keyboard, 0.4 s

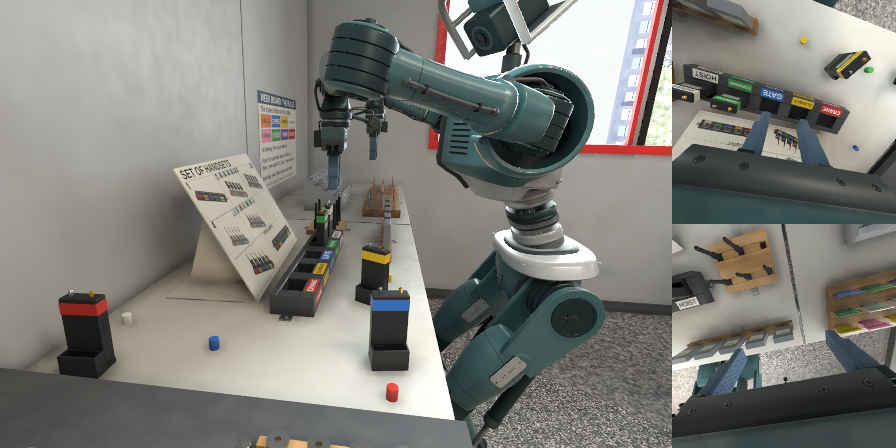R 130 94 1280, 1 100 -1, 14 0 99, 110. L -2 122 820, 0 100 1, -8 1 -100, 39. Base. Camera 346, 0 26 97, 100 -2 0

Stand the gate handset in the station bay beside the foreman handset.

L> d27 f9 s106 q2
